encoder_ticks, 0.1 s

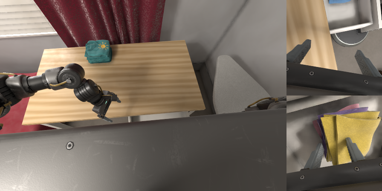R joints 28 46 -108 106 -6 -38 -69, 194 -204 778, 7 32 -95, 0 95 32, 53. L joints 54 36 -86 118 -69 -20 47, 324 132 961, -15 -34 -93, -91 40 0, 105. Torso joints 944. Base. Camera 110 -5 1616, 40 -4 -91, -9 -100 0
2362,2567,814,3252,1976,1613,1258,53,2658,2462,1070,3392,1268,1819,2587,105,944,0,0,2048

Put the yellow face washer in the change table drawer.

2370,2556,817,3261,1934,1562,1289,60,2659,2462,1071,3392,1268,1820,2586,105,944,0,0,2048
